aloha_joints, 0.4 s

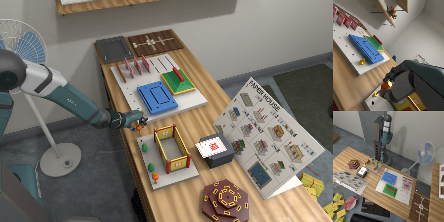R joints 79 27 126 -24 0, 178 -526 107, 5 -24 -97, 18 -95 24, 19, tips 15 29 125, 24 62 125, 6 64 125. Torso joints 611. Base. Camera -499 -314 928, 62 -32 -72, -45 -89 1
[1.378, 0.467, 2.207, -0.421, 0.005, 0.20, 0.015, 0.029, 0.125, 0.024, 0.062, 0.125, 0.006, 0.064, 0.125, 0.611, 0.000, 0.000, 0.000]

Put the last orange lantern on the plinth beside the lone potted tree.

[1.407, 0.481, 2.220, -0.448, 0.005, 0.05, 0.015, 0.035, 0.123, 0.024, 0.060, 0.124, 0.006, 0.060, 0.124, 0.611, 0.000, 0.000, 0.000]
